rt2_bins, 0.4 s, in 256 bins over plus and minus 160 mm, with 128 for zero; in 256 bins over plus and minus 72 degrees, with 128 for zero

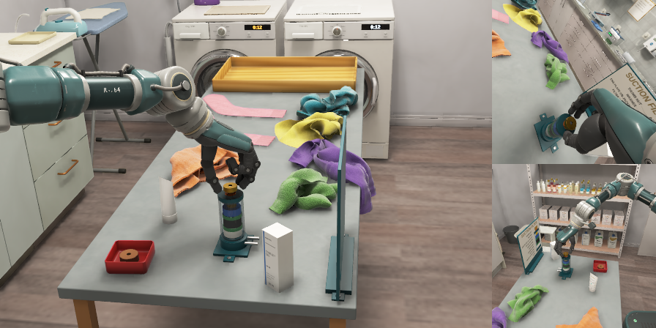R 609 -100 133, 0 -1 -100, 90 44 0, 31, tips 15 24 124, 24 70 126, 7 70 125, -10 40 66, -21 39 59. Base. Camera 654 -1122 629, -1 91 -41, 100 -1 -5

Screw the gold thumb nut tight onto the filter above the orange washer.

0 128 128 128 128 129 184 172 128 128 128 128 128 128 128 128 128 128 128 128 128 128 128 128 128 128
